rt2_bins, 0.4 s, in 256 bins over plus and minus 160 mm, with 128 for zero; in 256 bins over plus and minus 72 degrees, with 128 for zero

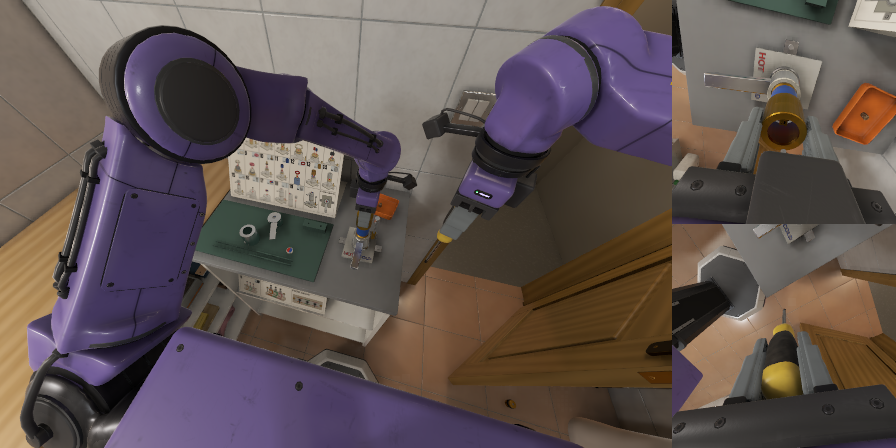R 377 -118 357, 0 0 -100, 94 -33 0, 30. L 508 32 162, 0 0 -100, 100 -1 0, 45. Base. Head 14 54. Camera 121 18 653, 56 14 -81, 25 -97 0

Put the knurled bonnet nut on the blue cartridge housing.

0 128 128 128 128 128 128 200 128 128 122 128 128 128 161 128 128 128 128 128
